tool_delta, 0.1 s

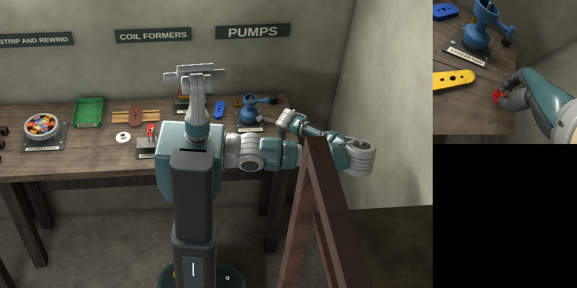R 271 1501 1453, 0 100 -1, 19 1 98, 6, tips 15 35 124, 24 58 125, 7 54 125, -10 41 59, -22 40 54. Base. Camera 1545, 1 73 69, 100 -1 0

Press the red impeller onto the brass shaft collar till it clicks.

R523520460500500493494t500506498i499498499m499496498r500500501l500500500 B500500500
